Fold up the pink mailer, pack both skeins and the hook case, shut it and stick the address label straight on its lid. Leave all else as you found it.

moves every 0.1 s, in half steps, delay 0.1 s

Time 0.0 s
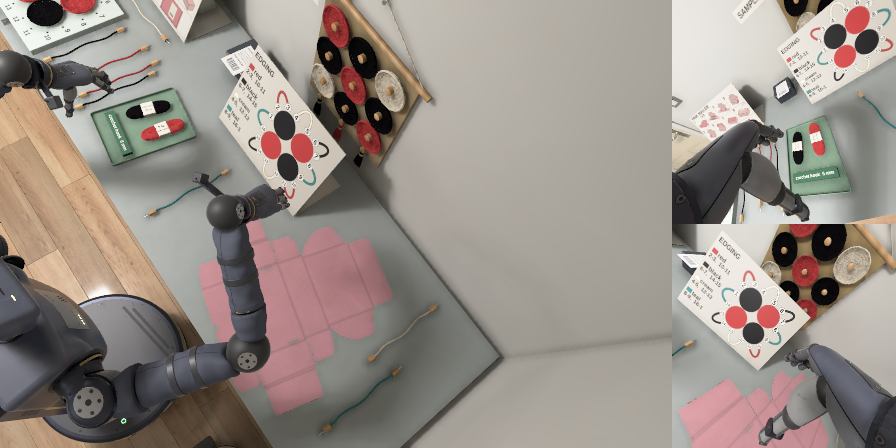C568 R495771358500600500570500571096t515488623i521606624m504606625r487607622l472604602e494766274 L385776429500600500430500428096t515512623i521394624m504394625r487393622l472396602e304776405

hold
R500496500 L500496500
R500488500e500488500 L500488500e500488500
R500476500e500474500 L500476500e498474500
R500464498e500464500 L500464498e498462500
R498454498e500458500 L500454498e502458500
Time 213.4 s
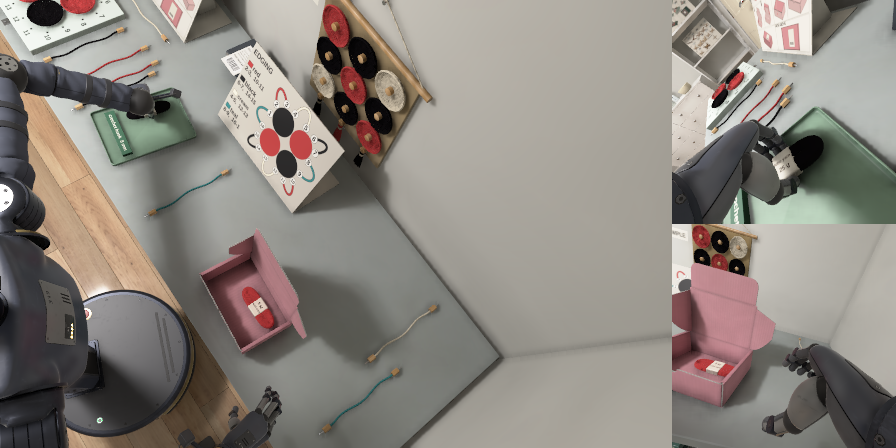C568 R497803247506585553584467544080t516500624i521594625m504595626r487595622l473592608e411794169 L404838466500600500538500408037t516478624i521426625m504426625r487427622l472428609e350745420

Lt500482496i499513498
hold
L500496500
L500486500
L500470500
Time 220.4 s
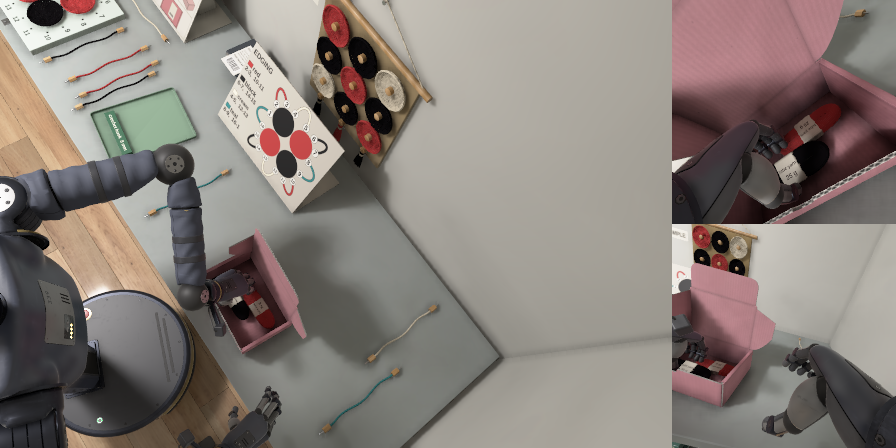C568 R497803247506585553584466544080t516500624i521594625m504595626r487595622l473592608e411794169 L482834316497600497415496447057t515488624i521416625m504417625r487420621l472417610e446750375

Li500498500l501500500
L498500500i500499500m500500501
L496494499499500504500i500501500m500501501
L498472500i500503500
L505440505i500506500m500503500
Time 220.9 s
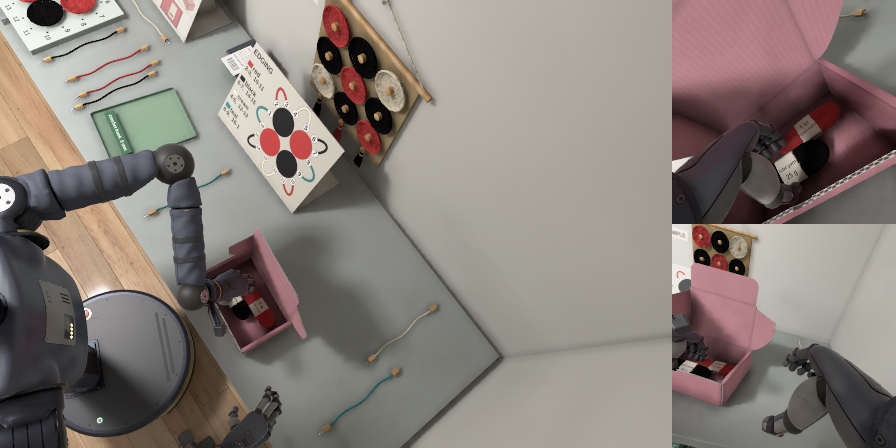C568 R497803247506585553584467544080t516500624i521594625m504595626r487595622l473592608e411794169 L482834316496600497415495447058t515487624i521414625m504416626r487420621l473417610e446750375

L507422507m500503499e496448515
L501422508
L469440506503500504500
L419468501503498506500m500501500
L398488522503498508500e484488528
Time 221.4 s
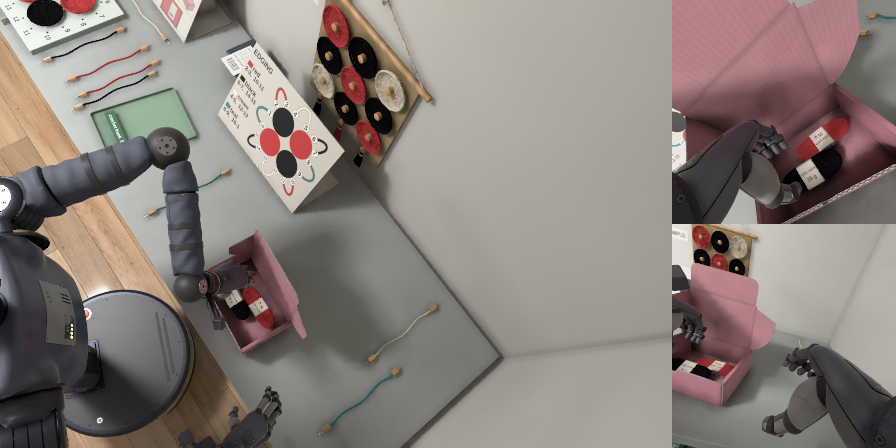C568 R497803247506585553584467544080t516500624i521594625m504595626r487595622l473592608e411794169 L480816318495600497415494447053t515487624i521419625m504419625r487420621l473417610e444739380

L405494557501498510500e463488557
L423498587497500510500e437486587
L440502607495500511500e413484602
R514502512504496499500 L451502614495502509500
R536502527514490498500 L455504615495502507500
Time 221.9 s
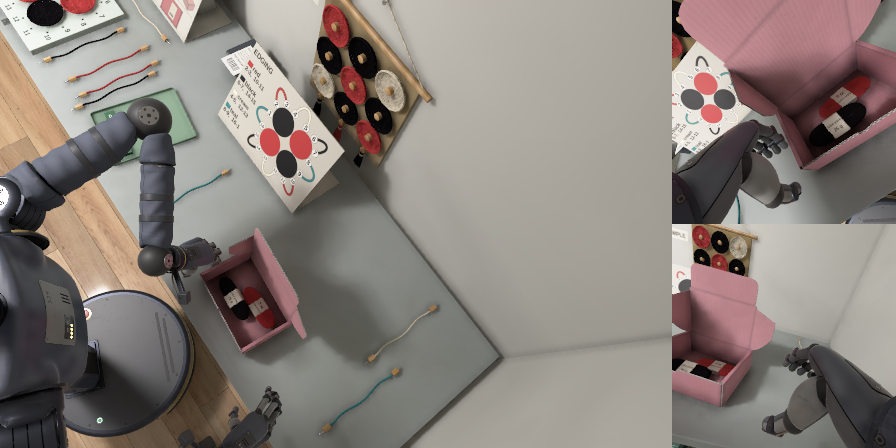C568 R497803247506585553584466544080t516500624i521594625m504595626r487595622l473592608e411794169 L457814335487599497416488447053t515487624i521420625m504420625r487420621l473417610e430736398

R553502535520486497500 L459506614497500506500
R558504539520484497500 L459506614497500506500e352496572
R556504539520484497500 L455508613e340510558
R554502539520484497500 L450508610498500502500e330534541
R554502539520484497500 L442510609e329536519
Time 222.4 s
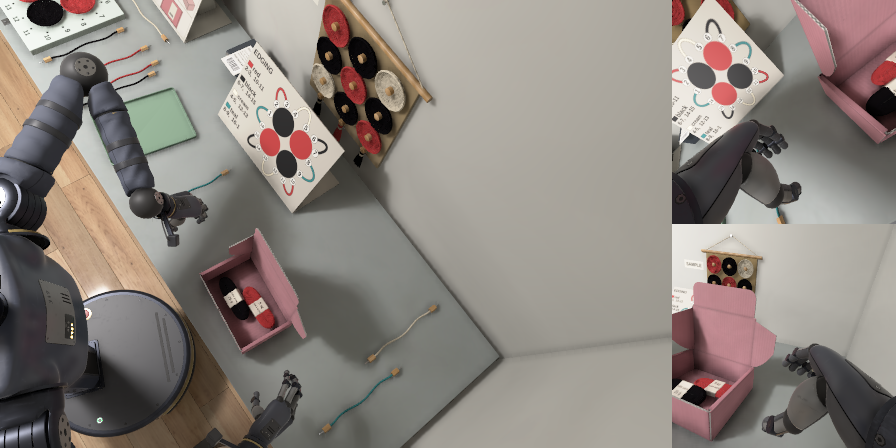C568 R512803258499574568576457549080t516500624i521594625m504595626r487595622l473592608e428801180 L444816369482598493417481448053t515487624i521420625m504420625r487420621l473417610e382739422

R556502539520486497500 L437510605500498502500e335530500
R556504539520486497500 L433512600e338532481
R556506539520484497500 L428512598502500500500e344530466
R556504539520484497500 L424512597504500497500
R556504539520486497500 L420512595503500496500
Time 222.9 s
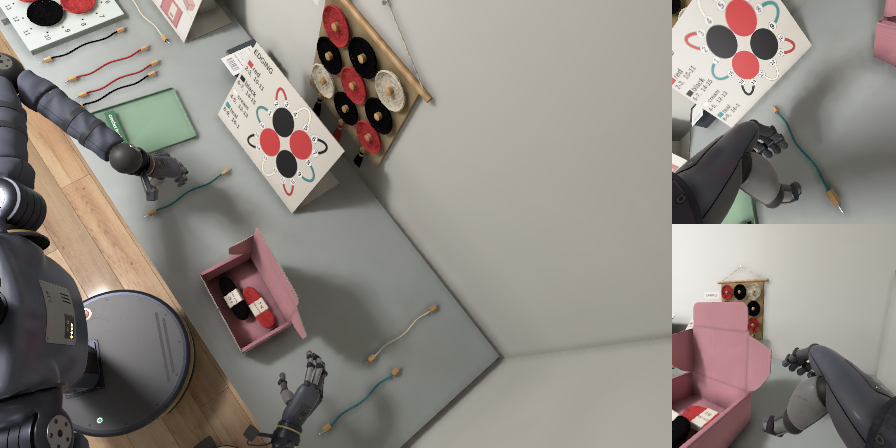C568 R525804268490561579568447550080t516500624i521594625m504595626r487595622l473592608e442805195 L428819394482598492417480448053t515487624i521420625m504420625r487420621l473417610e346745419

R556504541518486498500 L421510591503502494500
R556504541518484498500 L419508591505504491500e397502427
R549504536516486498500 L419508591505506491500e412498429
R536504527512492498500 L417508590505506489500e431492435
R522502515508496499500 L413506588504506487500e446482443
